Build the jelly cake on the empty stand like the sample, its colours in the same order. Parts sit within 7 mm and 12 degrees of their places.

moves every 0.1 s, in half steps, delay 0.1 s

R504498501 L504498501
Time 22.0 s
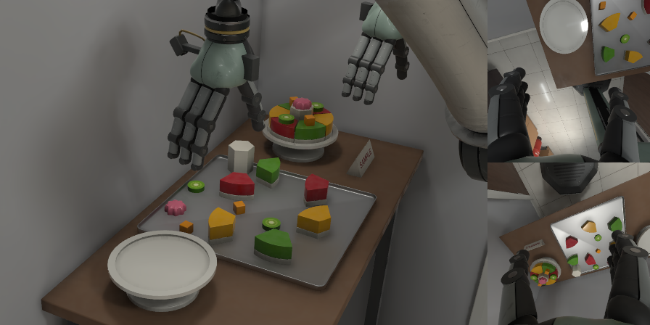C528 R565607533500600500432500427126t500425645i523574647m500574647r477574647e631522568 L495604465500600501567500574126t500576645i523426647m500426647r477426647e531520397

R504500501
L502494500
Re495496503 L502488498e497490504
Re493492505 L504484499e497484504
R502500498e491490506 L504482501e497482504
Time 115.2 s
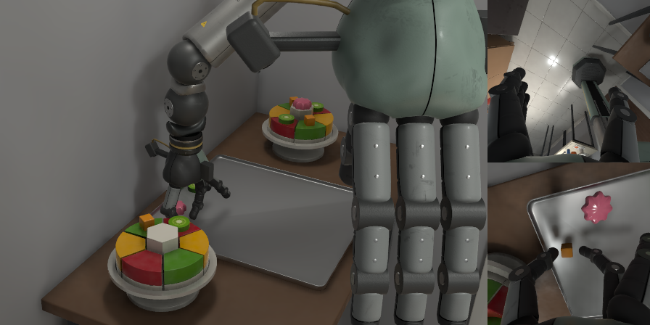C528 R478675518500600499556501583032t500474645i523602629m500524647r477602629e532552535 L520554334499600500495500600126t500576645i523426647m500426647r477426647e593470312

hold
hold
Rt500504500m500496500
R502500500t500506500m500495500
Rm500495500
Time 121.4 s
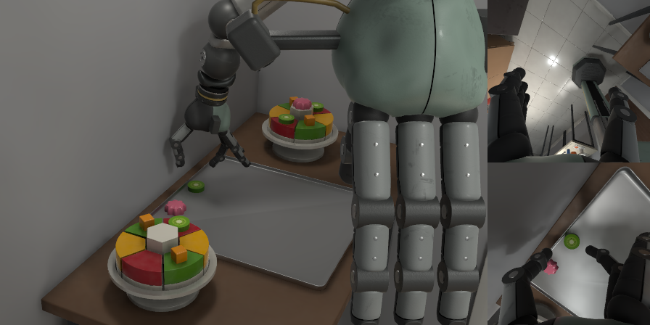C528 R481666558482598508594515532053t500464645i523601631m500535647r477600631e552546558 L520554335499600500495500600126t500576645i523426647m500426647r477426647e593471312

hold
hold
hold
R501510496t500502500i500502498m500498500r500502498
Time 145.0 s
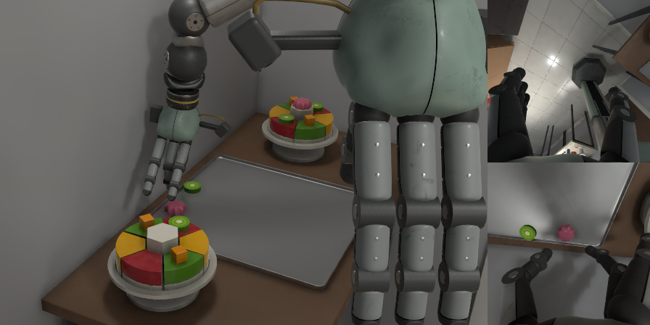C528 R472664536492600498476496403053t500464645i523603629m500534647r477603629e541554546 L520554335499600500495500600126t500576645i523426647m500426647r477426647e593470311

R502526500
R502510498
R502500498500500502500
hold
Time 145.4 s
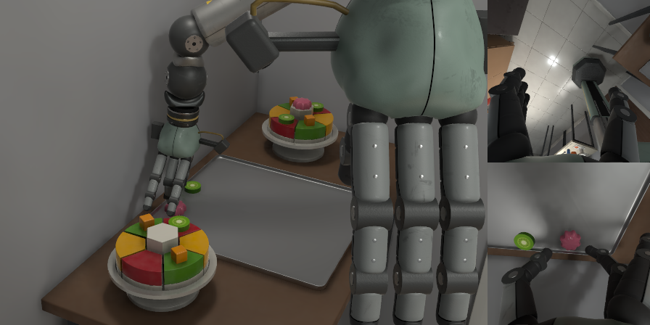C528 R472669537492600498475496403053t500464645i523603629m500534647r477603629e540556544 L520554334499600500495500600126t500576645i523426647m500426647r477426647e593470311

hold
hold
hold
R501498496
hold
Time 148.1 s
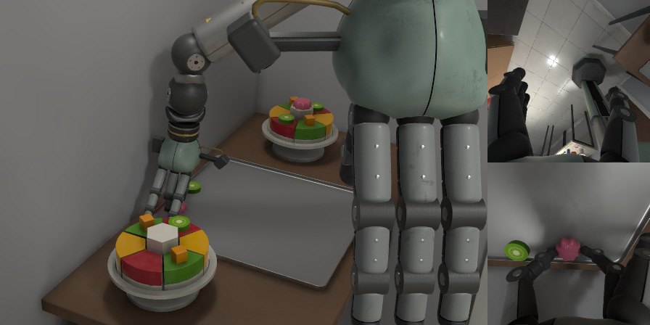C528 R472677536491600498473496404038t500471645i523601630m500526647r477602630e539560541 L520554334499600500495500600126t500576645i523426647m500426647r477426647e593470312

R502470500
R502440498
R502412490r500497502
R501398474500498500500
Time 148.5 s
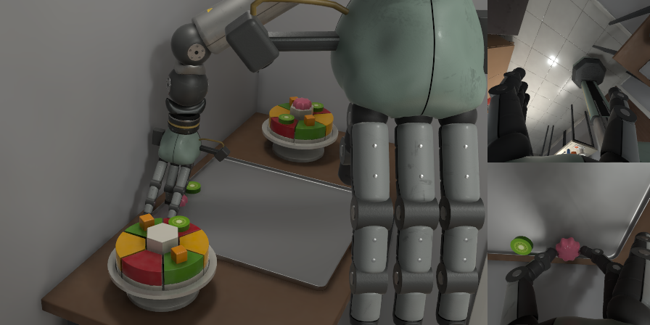C528 R472670536491600498474496404037t500471645i523599633m500526647r477598633e540556544 L520554334499600500495500600126t500576645i523426647m500426647r477426647e593470312

R503396454500496500500
R501408429500494500500
R501428409500490498500e480468486
R498452390500488498500e464480467
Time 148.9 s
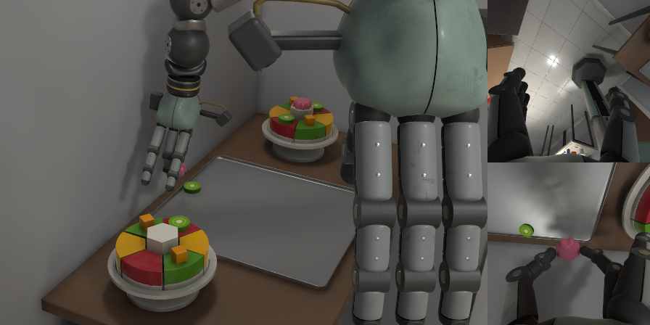C528 R473649527490600498476496403037t500471645i523599633m500526647r477596634e543546550 L520554334499600500495500600126t500576645i523426647m500426647r477426647e593470312

R499474384500486498500e461494458
R501490378498486498500e459506449
R503500378498486500500e452510440
R503508385500488500500e453510434
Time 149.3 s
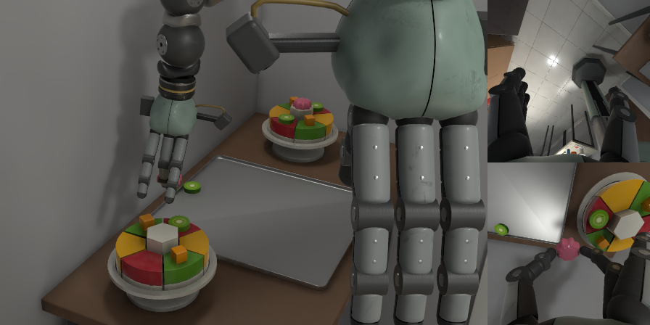C528 R472642499492600497487496401036t500471645i523599633m500525647r477596635e533544539 L520554334499600500495500600126t500576645i523426647m500426647r477426647e593470312

R502514394500488500500
R501520417500492500500
R501522449500496500500
R503520474
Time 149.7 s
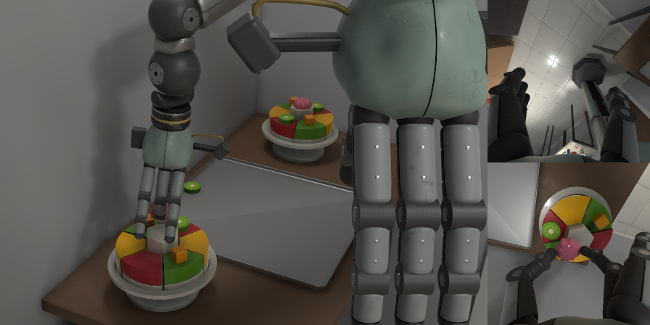C528 R472645480492600497494496400036t500471645i523599633m500525647r477596635e527546529 L520554334499600500495500600126t500576645i523426647m500426647r477426647e593470312

R504516491498498500500
hold
hold
R502498500500500502500
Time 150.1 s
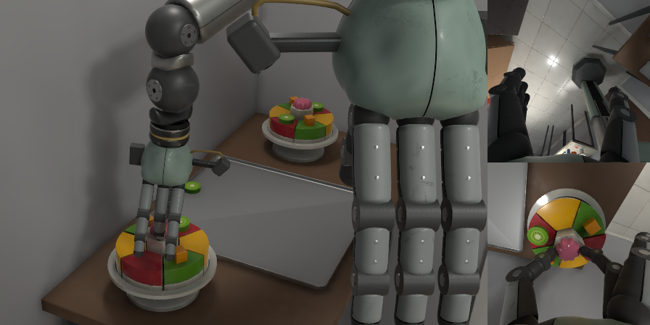C528 R472649476493600496495496400036t500471645i523599633m500525647r477596635e526549526 L520554334499600500495500600126t500576645i523426647m500426647r477426647e593470312

hold
hold
hold
hold
R501500504
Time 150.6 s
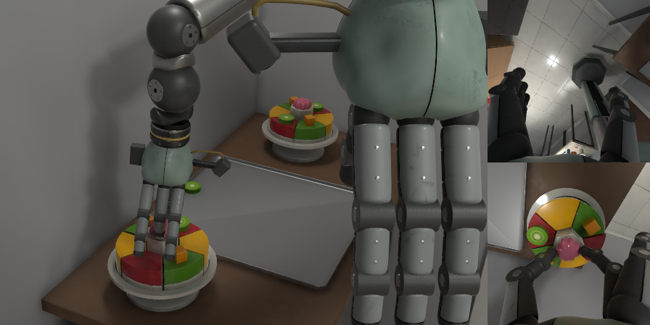C528 R472649476492600496495496400036t500471645i523599633m500525647r477596635e526549526 L520554334499600500495500600126t500576645i523426647m500426647r477426647e593470312

hold
R504498503
hold
hold
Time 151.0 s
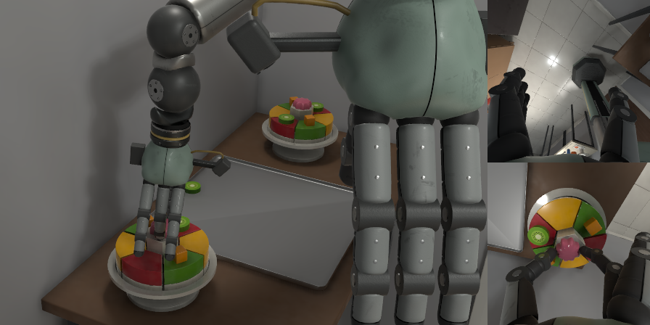C528 R472649476492600496495496400036t500471645i523599633m500525647r477596635e526549527 L520554334499600500495500600126t500576645i523426647m500426647r477426647e593470312

hold
R502500500t500501500m500498500
Rt500499500m500500501
Rm500501500
Rt500499500
Rt500499500m500501499
R502496502t500498500m500502500
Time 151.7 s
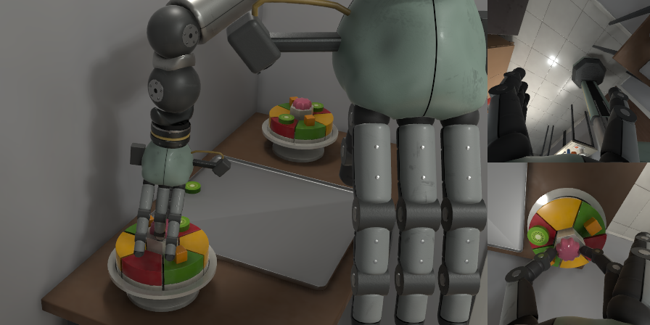C528 R472649476492600496495496400038t500470645i523599633m500526647r477596635e526549527 L520554334499600500495500600126t500576645i523426647m500426647r477426647e593470312

R502480502t500495500m500505500r500501500
R502464502t500493500i500502498m500508500r500504497
R503468515500502500500i500503497r500505496
R506478534500504500500t500497500
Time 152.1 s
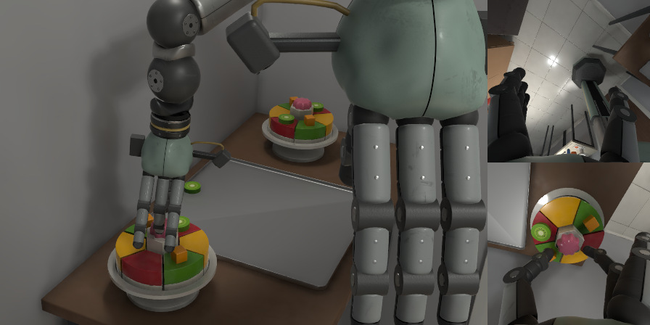C528 R472644478492600496495496400050t500465645i523600632m500533647r477598633e527546529 L520554334499600500495499600126t500576645i523426647m500426647r477426647e593470312

R508486565502508502500i500503498r500502498
R511488592502512502500
R513492612501516504500e541486563
R514494621501518504500r500506495
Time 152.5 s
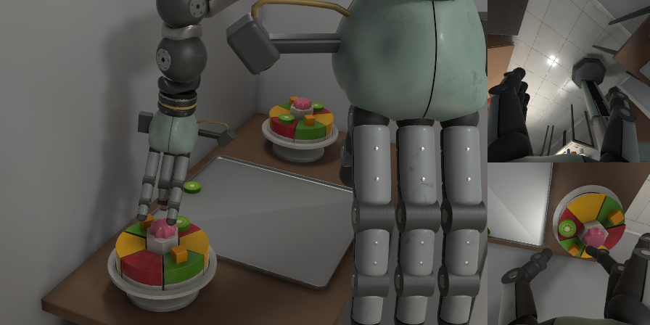C528 R474642492491600498488497401053t500464645i523602630m500535647r477596635e531545537 L520554334499600501495499600126t500576645i523426647m500426647r477426647e593471312

R514496621503520505500i500502498
R516498621503522505500i500502498r500507494
R514502619503520505500r500503497
R512508620503520505500
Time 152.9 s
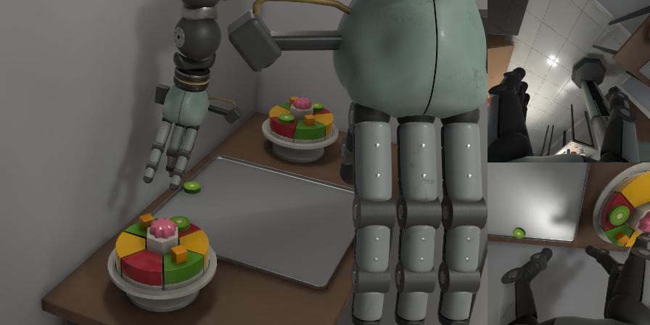C528 R476642522487599502471498404053t500464645i523601631m500535647r477602629e546543553 L520554334499600500495499600126t500576645i523426647m500426647r477426647e593471312

R513520616503520505500
R513534614503518505500i500503497e528504522
R513552604504516503500
R512568590504512503500
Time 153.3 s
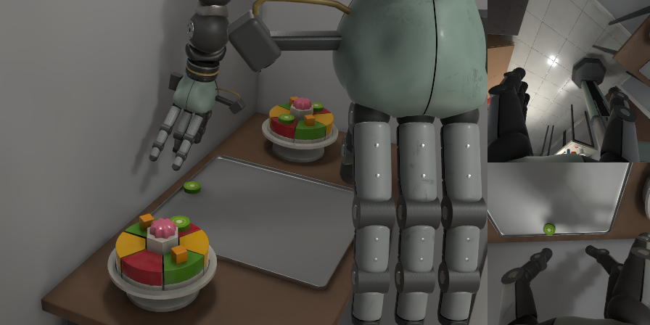C528 R479650547485599506458499409053t500464645i523601631m500535647r477603629e553544559 L520554334499600500495500600126t500576645i523426647m500426647r477426647e593471312

R509584561504508503500
R505588538
R505570517502502502500
R503544505
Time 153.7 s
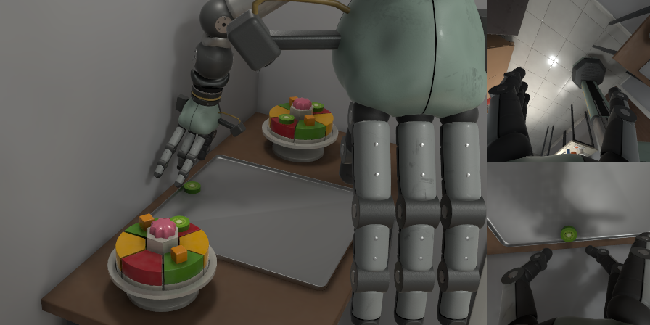C528 R479666557484598507455500411053t500464645i523601631m500535647r477603629e552551557 L520554335499600500495500600126t500576645i523426647m500426647r477426647e593471312

R502520498
hold
hold
hold
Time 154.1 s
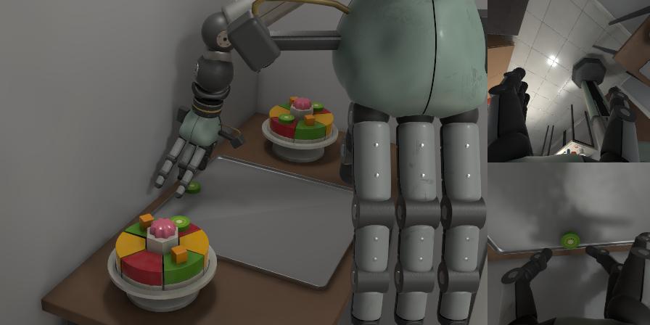C528 R480670557483598508455499411053t500464645i523601631m500535647r477603629e551554555 L520554334499600500495500600126t500576645i523426647m500426647r477426647e593471312

hold
hold
hold
R501496496
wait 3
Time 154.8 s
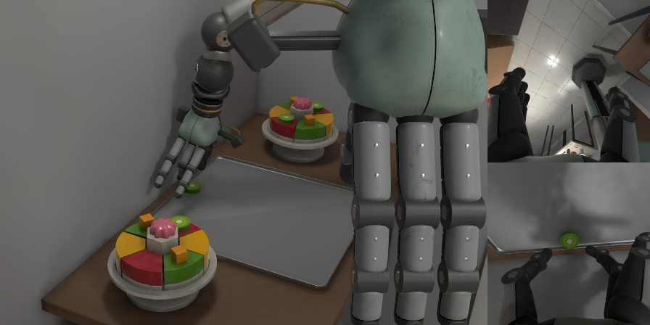C528 R479670557483598508455499411053t500464645i523601631m500535647r477603629e551554555 L520554334499600500495500600126t500576645i523426647m500426647r477426647e593471312

R502504498t500501500i500502498m500498500
R503510496t500502500i500500499m500496499r500497503
R503518496t500501500i500502498m500499500r500500501
R502522498t500502500i500502498m500497500r500499501
